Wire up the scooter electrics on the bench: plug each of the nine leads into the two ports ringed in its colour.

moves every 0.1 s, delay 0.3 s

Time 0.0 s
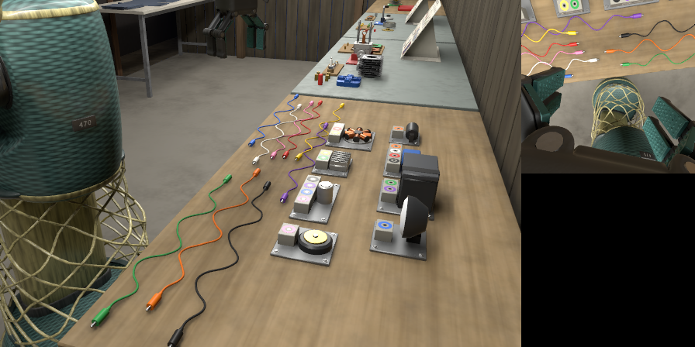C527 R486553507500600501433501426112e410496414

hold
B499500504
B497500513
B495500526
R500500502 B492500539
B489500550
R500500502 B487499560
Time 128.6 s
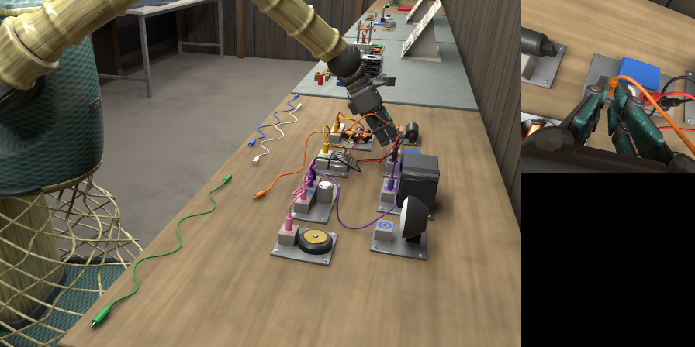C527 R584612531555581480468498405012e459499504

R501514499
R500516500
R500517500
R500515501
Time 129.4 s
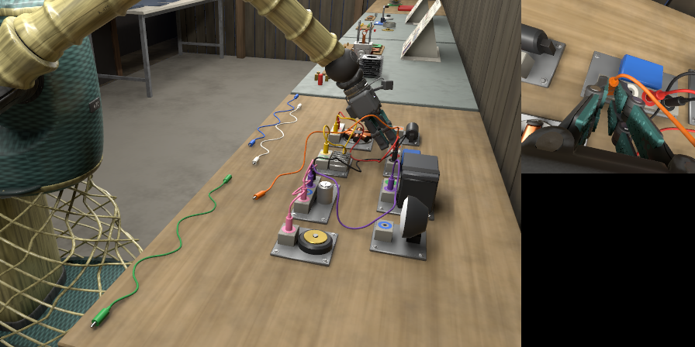C527 R583614531556580480468499405012e459499507

R500497500e502501490
R500496500
hold
hold
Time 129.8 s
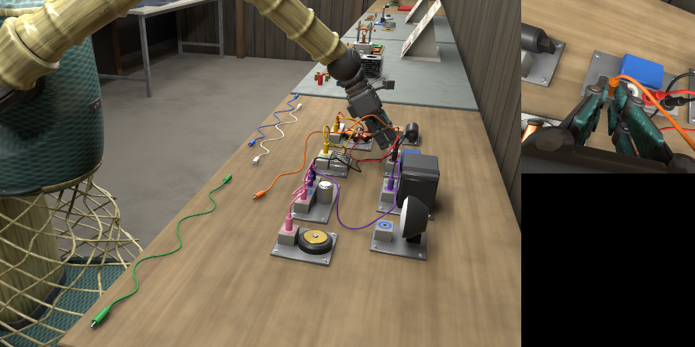C527 R583614531554582480468498405012e460499505

R499499500
hold
hold
hold
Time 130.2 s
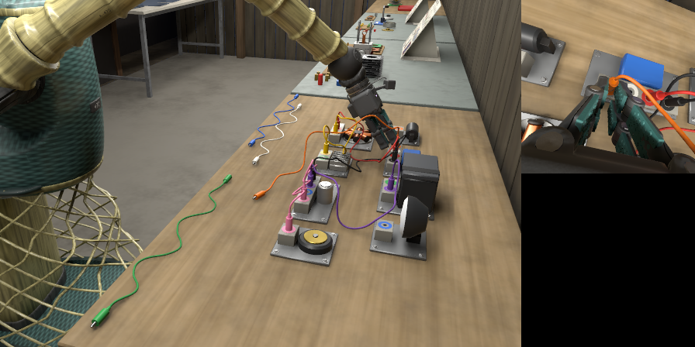C527 R584614531553582481468498405012e460500503

R500500500500500500500
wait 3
R500500500500500500510
hold
hold
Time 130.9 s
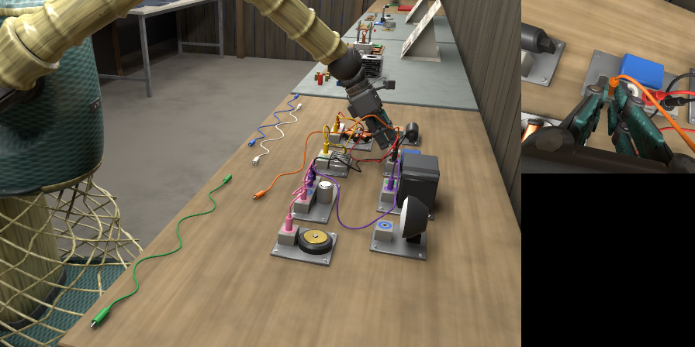C527 R583614531554582481468499405012e460500503

hold
R499497501
R495486502
R491473503500500500508
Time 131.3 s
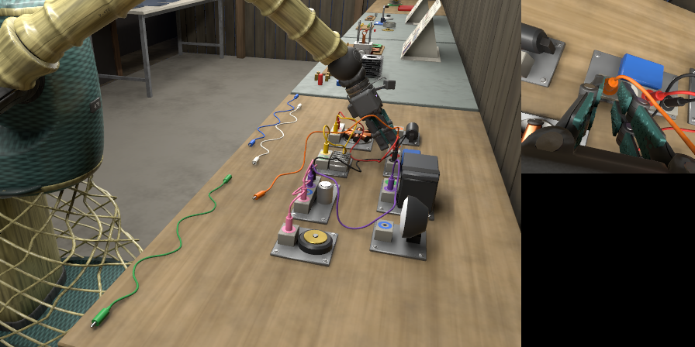C527 R584614531554582481468499405022e460500503

R487460505499498503500
R483452505498496507500e485477477
R476449500496493513500e486480466
R469451493495491518500e487484461
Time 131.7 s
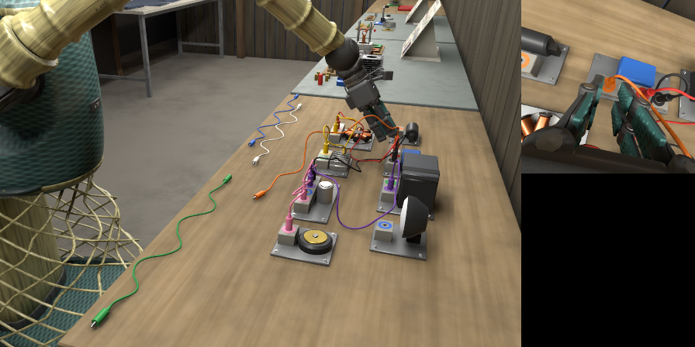C527 R580603532553583481469498405030e456492501

R461461482495488521500
R455475472494486524500
R452488463493485527500
R453497460492484529500e498505464
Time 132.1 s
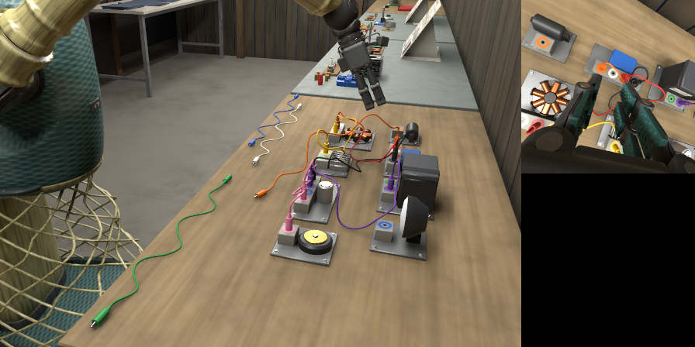C527 R567584529535592481484485402030e449484486

R453502458492484530500
R453504458492484531500
R452504459492484531500e502508482
R452505460491483531500e502508484
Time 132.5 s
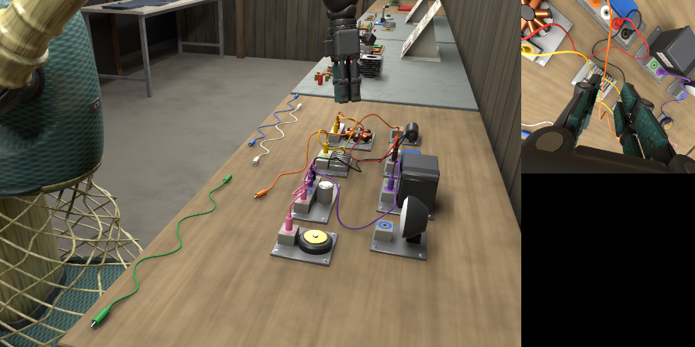C527 R546580512502597474516474405030e447484471

R452507459491483530500e501506486
R453511459492484529500e501506488
R454519461492486527500e503508489
R458528465493487525500e506509495
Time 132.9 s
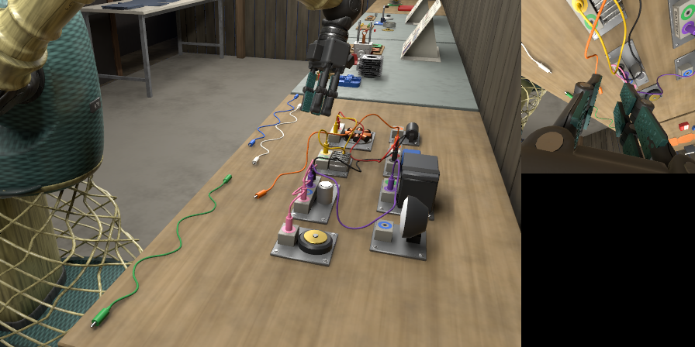C527 R528582497473588462546477414030e447486465

R464535470494488522500e508506510
R469538475495491518500e511509512
R475536481496493513500e512514505
R483530485497495509500e510514499
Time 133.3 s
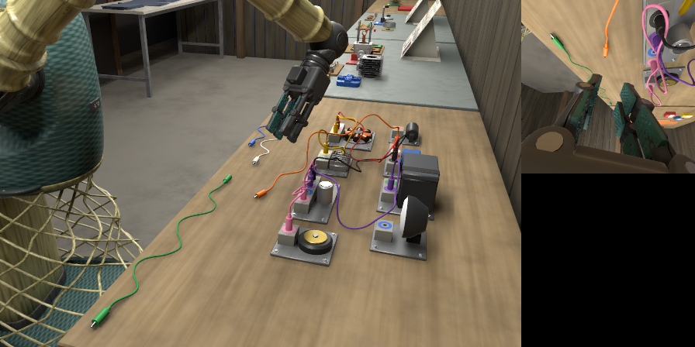C527 R509591481453570445569491429030e447488460

R489520491
R493511496
R497504498
hold
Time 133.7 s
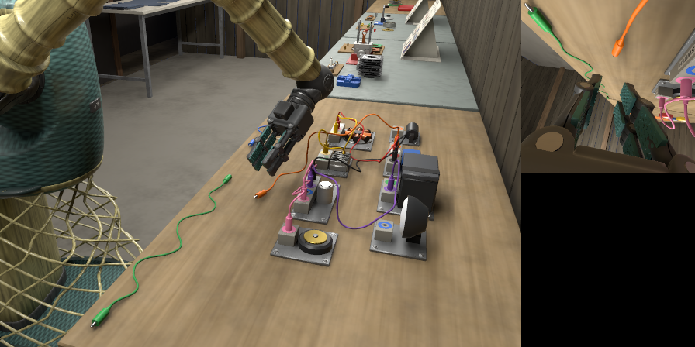C527 R500606473448558437577500436030e452493462

hold
hold
R501509503500501500492
R503518505500503500500
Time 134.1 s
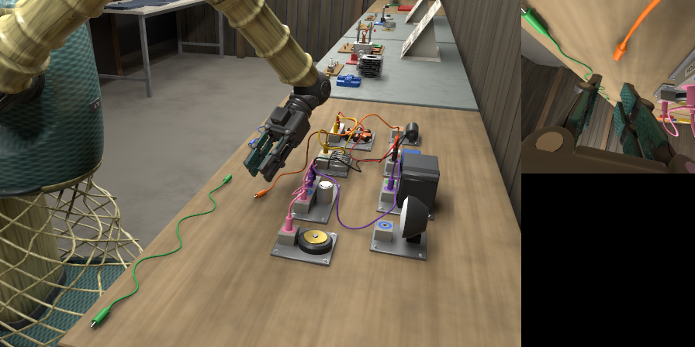C527 R499607472448558437577500436030e452494462

R503522504
R501520502e509514500
R499515500
R500511499
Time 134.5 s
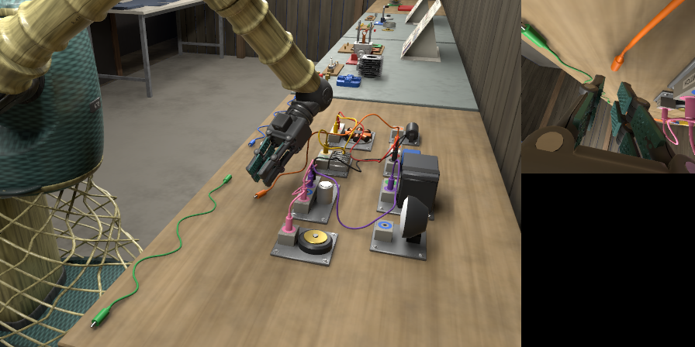C527 R500614474446557438575500434022e455498464

R500506500
R500503501500500500478
hold
hold
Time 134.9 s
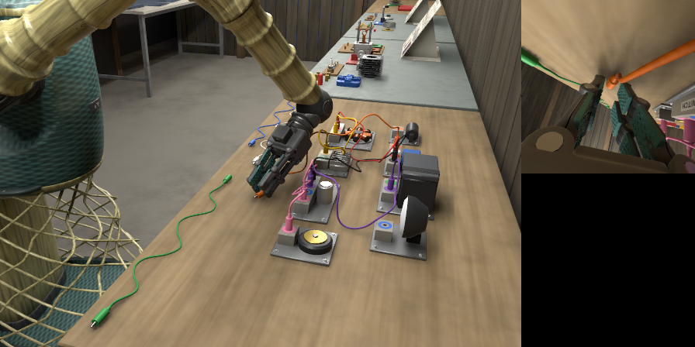C527 R500619474446557438575500434022e458501463

hold
R500499500
R501489503
R502475507501501498500
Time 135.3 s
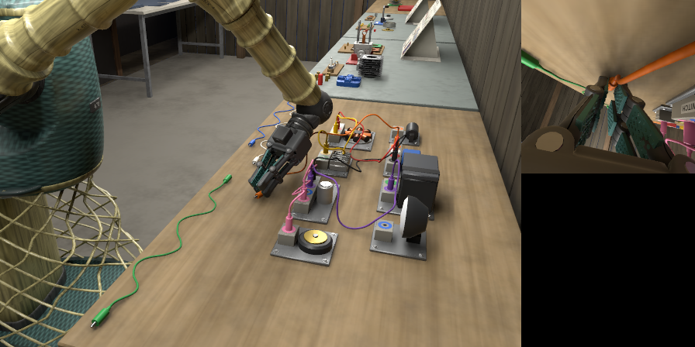C527 R500619474446557438575500434012e458502464

R503460511502503494500e482474497
R504450515502505491500e477469495
R508447522503507489500e476469500
R513449530504508487500e479472506
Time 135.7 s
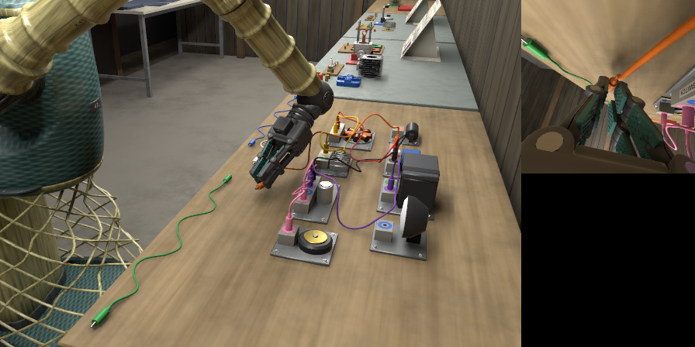C527 R500612476447559440574499433012e456498464

R520459541504509485500e486479513
R525471549504511483500e494486520
R529484555505511482500e499492524
R530491557506512480500e501494525
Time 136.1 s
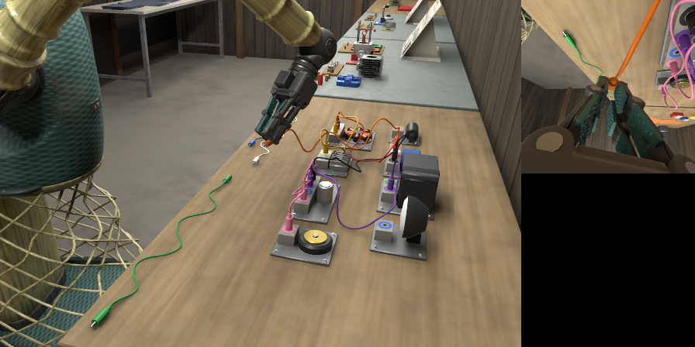C527 R505589487453571448566489425012e446485464

R530495557506512479500e501495526
R530496558506512478500e500494527
R531497558506513477500e499494528
R534497556507513476500e498495530
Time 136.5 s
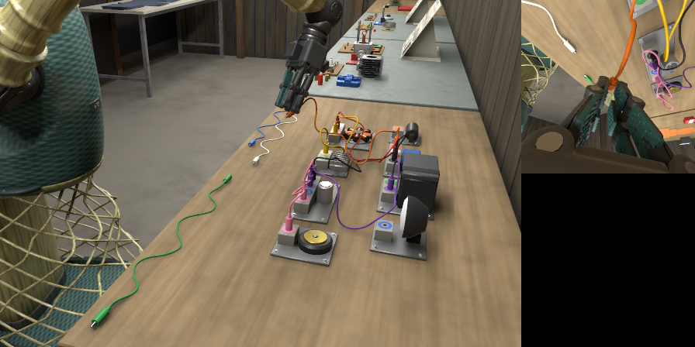C527 R519582514470588463544478413012e444480477

R540498552507513476500e500498531
R547499546507513476500e503502532
R554501538507513476500e506507531
R559502529506512477500e509512530
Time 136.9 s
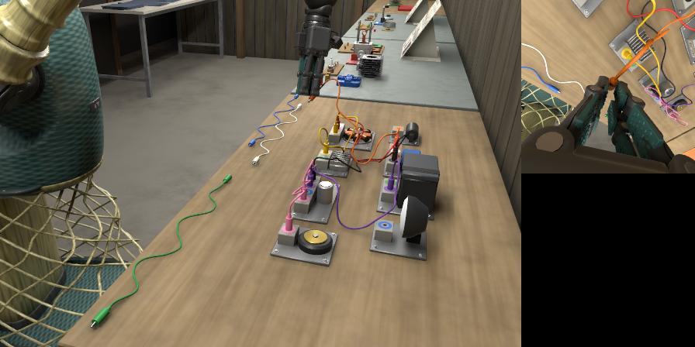C527 R531580535492596473521475405012e444478487

R562503524506512478500e512516531
R562505522505512479500e514520532
R562508521505510480500e516526533
R561513520504509481500e518532533
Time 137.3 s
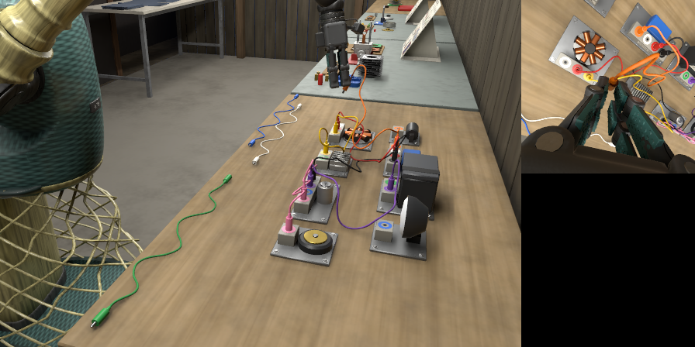C527 R555580551519596481495482402012e447481501

R554523517504508483500e519536532
R546533515503507485500e518538529
R533537511502505489500
R521534507501504492500e512528513
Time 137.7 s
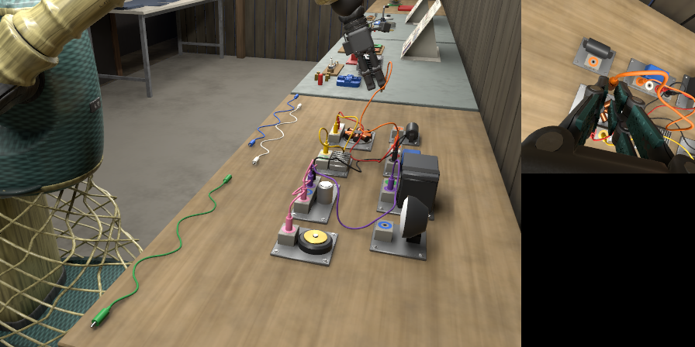C527 R581584560541589483476493403012e454493515

R511525504501502495500e509519503
R506516502e507513498
R503508500
hold
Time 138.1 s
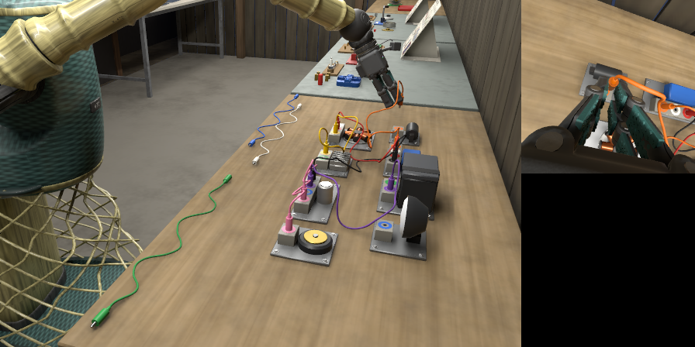C527 R594598565552583482468499405012e461508524

hold
hold
hold
hold
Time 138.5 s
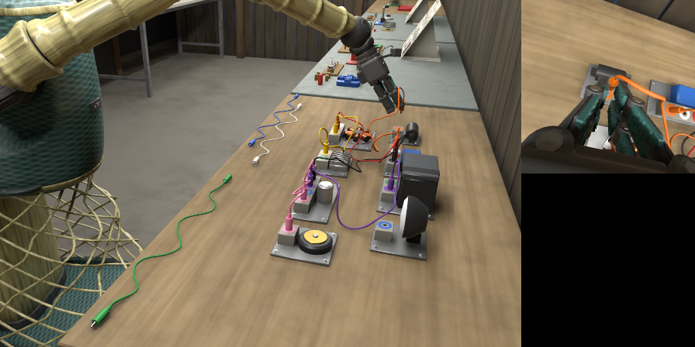C527 R595601565553583482468500405012e463512524

hold
hold
R499507499501500499500
R498514499502500499500
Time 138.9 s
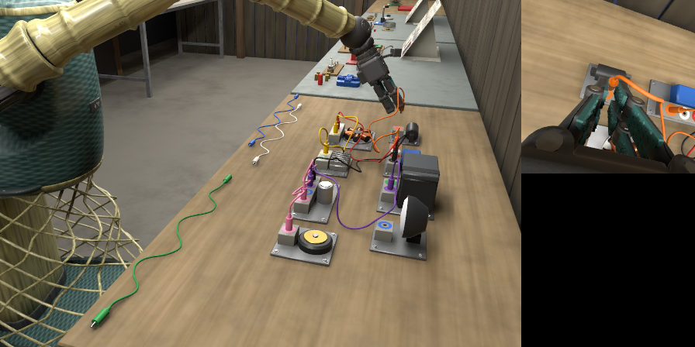C527 R595601565553583482468500405012e463512524

R498519499502500499500
R499519499501500499500
R500515500
R500511500
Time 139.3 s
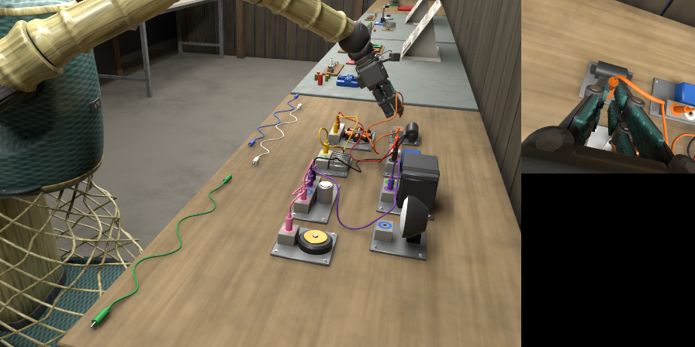C527 R594606565554583484468502405012e464512524

R500508500
R500508500
R500508500e503505496
R499507501e505506493
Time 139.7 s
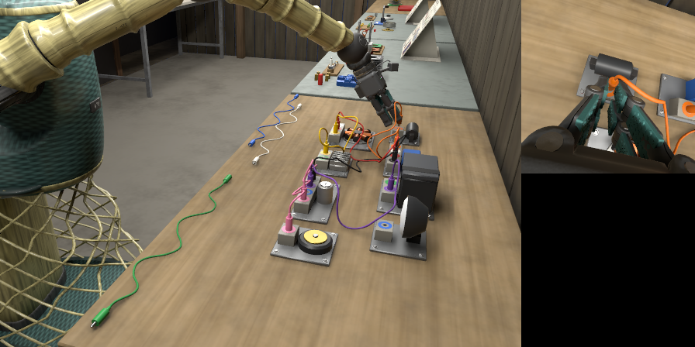C527 R594611565555582484468503405012e464515525

R499509500e504506492
R499511500e504506493
R500512500e504507494
R500514500
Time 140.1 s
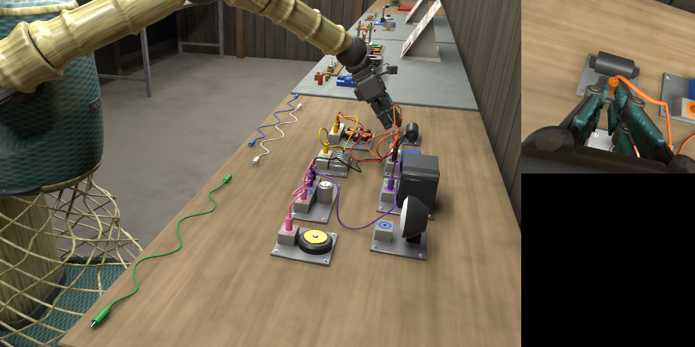C527 R594613565556582483468503405012e465516524

R500516501
R500518501
hold
hold
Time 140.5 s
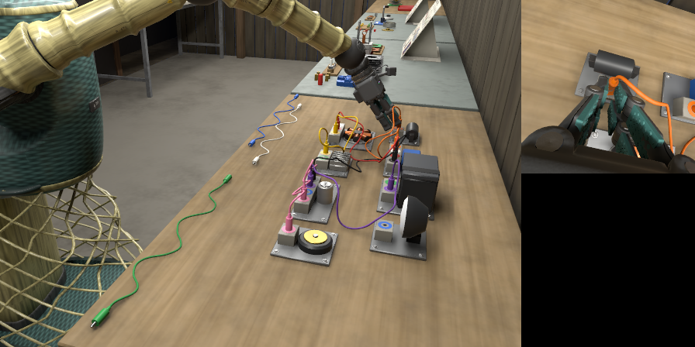C527 R594614564557581484468503405012e466516523

R500508501
R500502501
R500499501
R500497501
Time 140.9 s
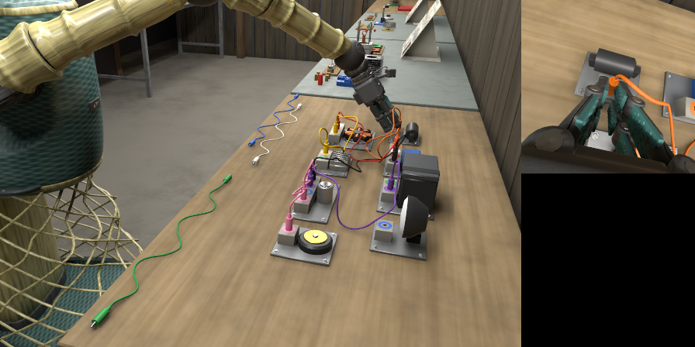C527 R594615564557581483468503405012e466517524

R500496501
hold
hold
R499499500500500500500
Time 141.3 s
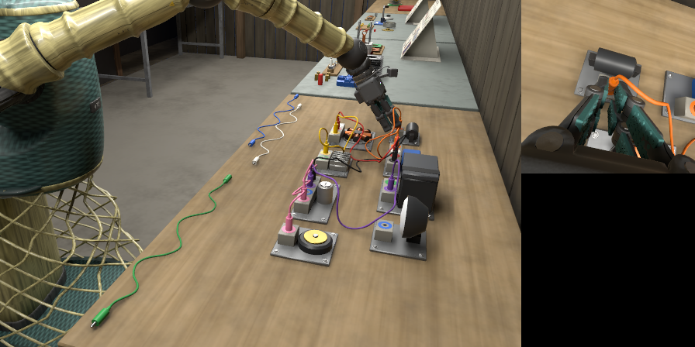C527 R594615564554582484468502405012e466517522

hold
hold
hold
R500500500
hold
hold
hold
R500500500500500500510
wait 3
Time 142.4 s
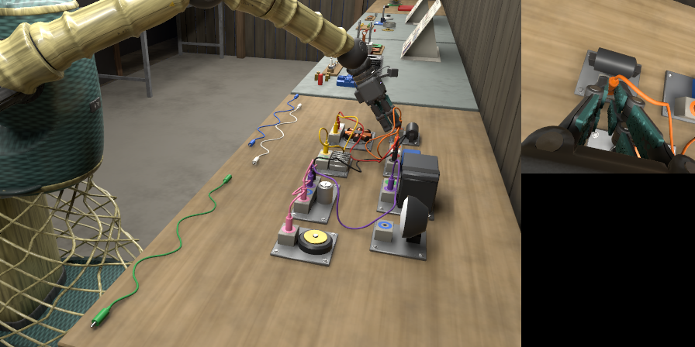C527 R594615564554583484468502405012e466517522

R499497500
R495486502500500499500
R491473503501500500500
R486460505503502501500
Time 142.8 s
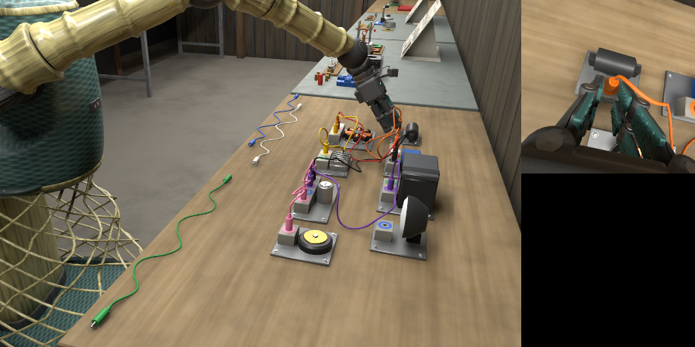C527 R594615564554583484468502405022e466517522

R483454506507505504508e488471486
R479450510513510507500e491474478
R475452515518514510500
R470461526522516512500
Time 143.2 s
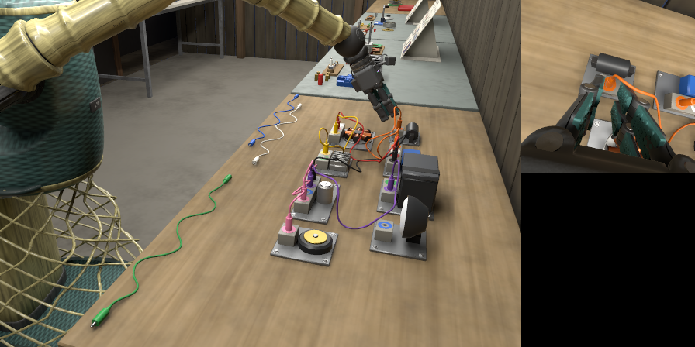C527 R590601566553583485466505406022e461505520

R467473535523518514500
R467486539524519515500
R469496540525519514500e503500483
R470501539526519514500
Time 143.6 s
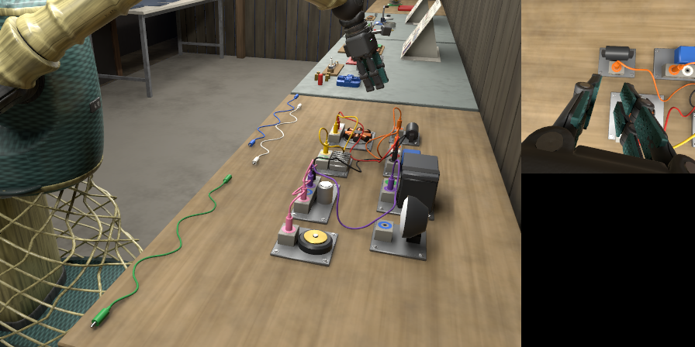C527 R580584573541591497448521417030e458498513

R470502538525518514500
R470503538525518514500
R469504539525519514500
R469508539526519514500
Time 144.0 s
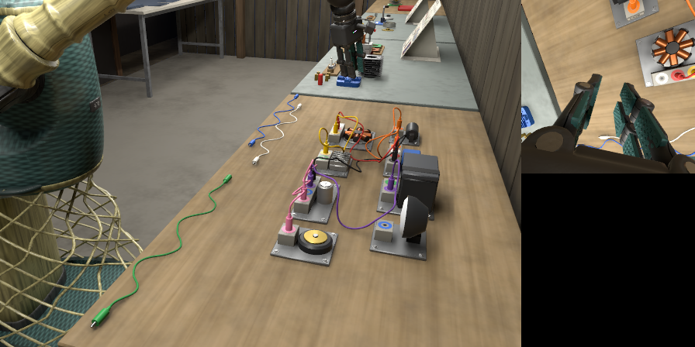C527 R564581591523594526420533450030e458496505

R469513539526518514500e508512477
R468521540525518514500e511518478
R469528539524518514500
R473534534522516512500
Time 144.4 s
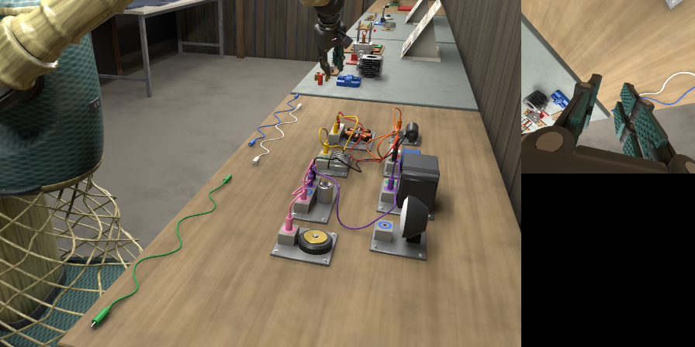C527 R553582606516585550406529481030e459497500

R476538529519514510500
R482535522514510507500
R486529516509507505500
R491519511
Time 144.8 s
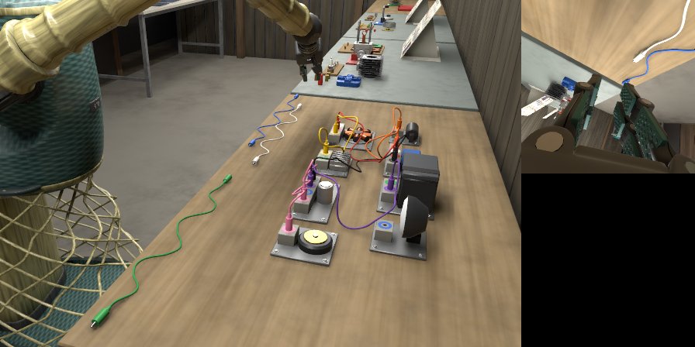C527 R540594623518567572402511514030e464506493

R495511507502501501500
R497506503
hold
hold
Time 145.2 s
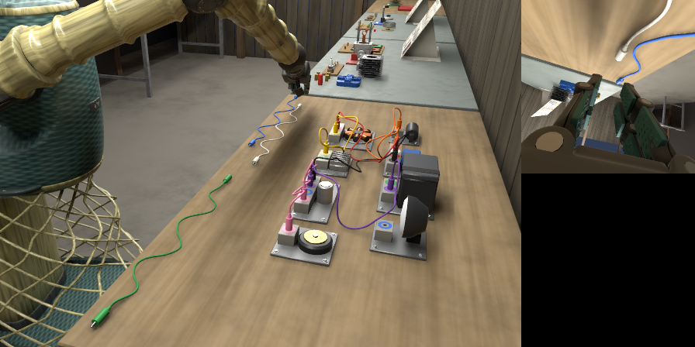C527 R534606630521558579403500526030e469516492

hold
R501508500500503500492
R501517500500506500500
R500521501
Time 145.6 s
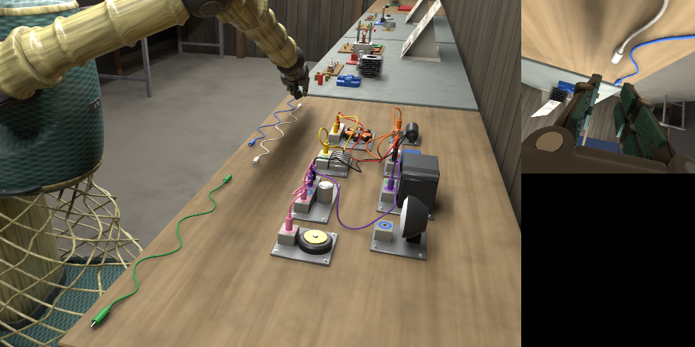C527 R533607631521557579403500526030e470518492

R500520501500502500500
R500516499
R499512499
R500506500
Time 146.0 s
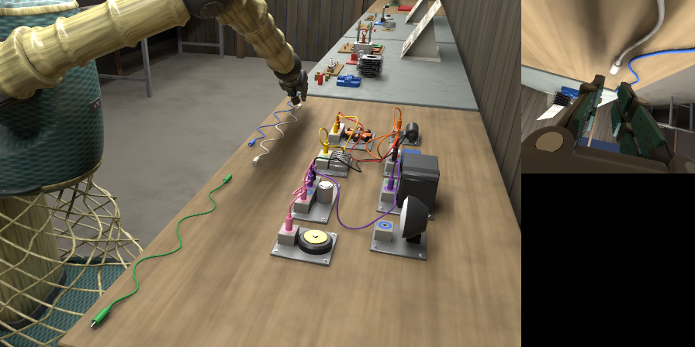C527 R533613631525557578405500531022e471520494

R500503500
R500503500500500500478
R500503500
hold
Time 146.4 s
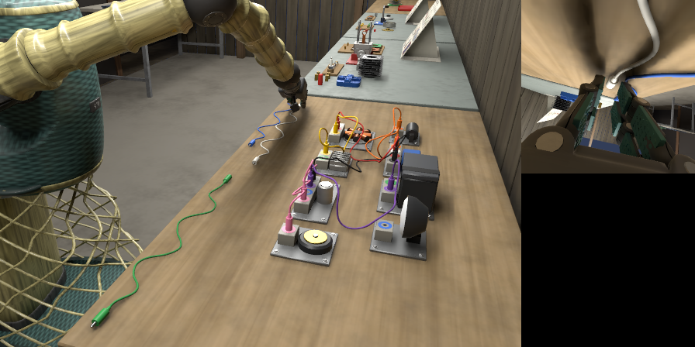C527 R533618631526557578405500532022e472523494

hold
hold
hold
R499492497498499499500
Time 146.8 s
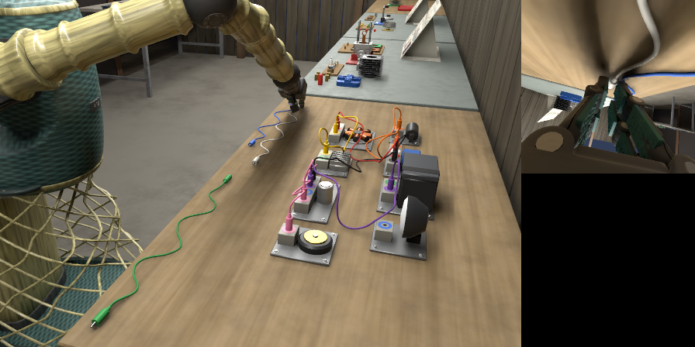C527 R533618631526557578405499532012e472524493

R499480494496497498500
R498464490490492495500
R498455487483487492500e472441518
R501454481478483490500e468442522
R505460476475481489500e469451522
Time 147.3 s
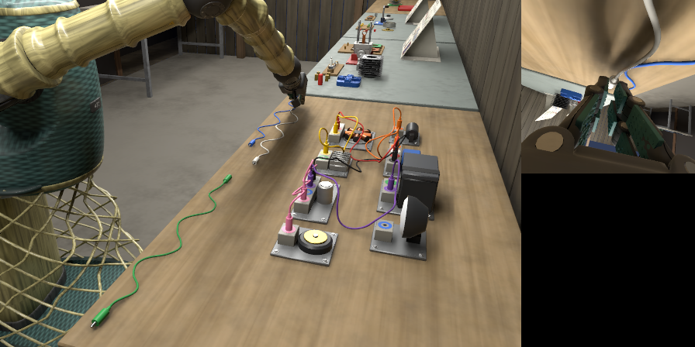C527 R533613629524560577404503528012e470519493

R509469472475480489500e474463521
R512477470475481489500e479473520
R513486470475481488500
R513491470475480488500
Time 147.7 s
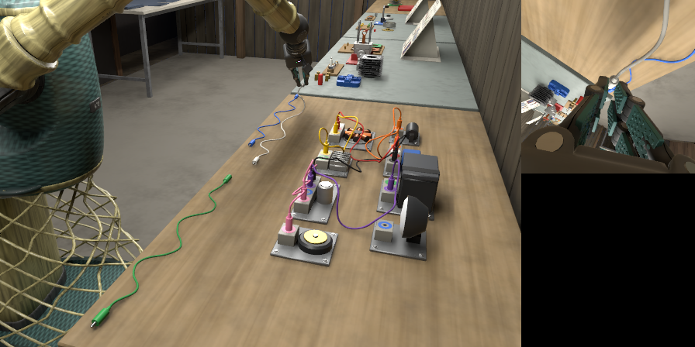C527 R534593618517581557403525494012e456492503

R513495469475480488500
R513497469474481488500
R512498469474481488500
R512499468475480488500e486490521
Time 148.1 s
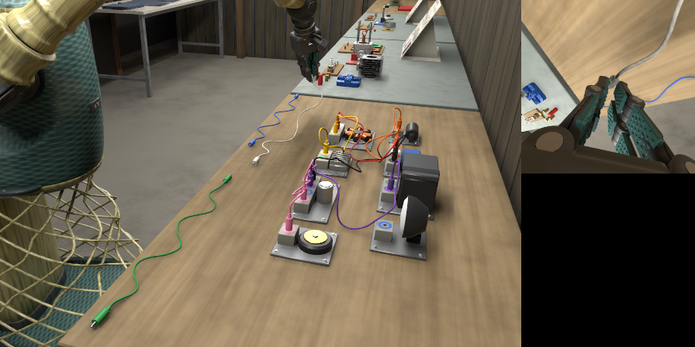C527 R539588607519592534414532461012e451487509

R513501465475480488500e487491519
R513505463475481488500e486491521
R513511462476481488500e490494515
R512517462477482489500e499500503
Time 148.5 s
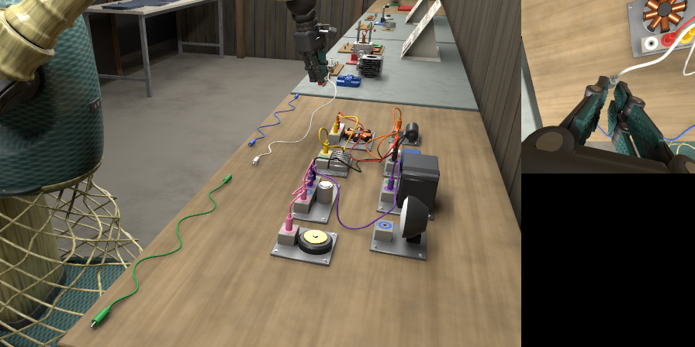C527 R544588593531595506436525427012e445482518

R510522468482486491500e507506495
R507525476487490493500e511509493
R504520486492494496500e509508496
R502513492
